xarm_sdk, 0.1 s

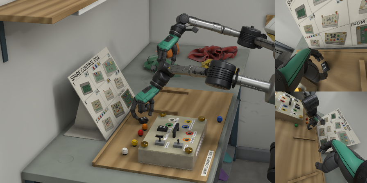R 662 -198 185, 0 -1 -100, 54 84 -1, 37, tips 15 21 124, 23 72 125, 6 73 125, -10 40 66, -21 39 60. L 698 90 52, -1 0 -100, -77 -64 0, 47, tips 15 -16 124, 24 -78 125, 7 -78 125, -10 -40 67, -21 -40 59. Base. Camera 162 1782 898, 29 -88 -38, -95 -31 -2
right.set_servo_cartesian([661.9, -198.4, 184.9, -179.6, 0.1, 147.2])
right.set_gripper_position(325)
right.move_thumb(14.9, 21.0, 124.0)
right.move_index(23.5, 72.5, 125.5)
right.move_middle(6.3, 72.8, 125.1)
right.move_ring(-9.8, 40.1, 65.9)
right.move_little(-21.4, 38.9, 59.6)
left.set_servo_cartesian([697.9, 90.4, 51.7, 179.8, 0.2, -50.0])
left.set_gripper_position(419)
left.move_thumb(14.8, -15.9, 124.2)
left.move_index(24.0, -78.0, 125.4)
left.move_middle(6.8, -78.3, 125.2)
left.move_ring(-9.6, -39.7, 66.5)
left.move_little(-21.1, -39.6, 59.0)
base.move(0.0, 0.0, 0.0)

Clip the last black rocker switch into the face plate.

right.set_servo_cartesian([662.1, -198.3, 184.8, -179.7, 0.1, 147.2])
right.set_gripper_position(326)
right.move_thumb(15.0, 20.9, 124.0)
right.move_index(23.4, 72.5, 125.5)
right.move_middle(6.3, 73.3, 125.0)
right.move_ring(-10.0, 40.2, 65.7)
right.move_little(-20.9, 39.0, 59.1)
left.set_servo_cartesian([697.3, 90.3, 39.2, 179.8, 0.3, -49.5])
left.set_gripper_position(420)
left.move_thumb(14.9, -15.6, 124.2)
left.move_index(24.0, -78.1, 125.4)
left.move_middle(6.8, -78.4, 125.1)
left.move_ring(-9.7, -40.2, 66.0)
left.move_little(-21.7, -39.6, 58.5)
base.move(0.1, 0.0, 0.0)
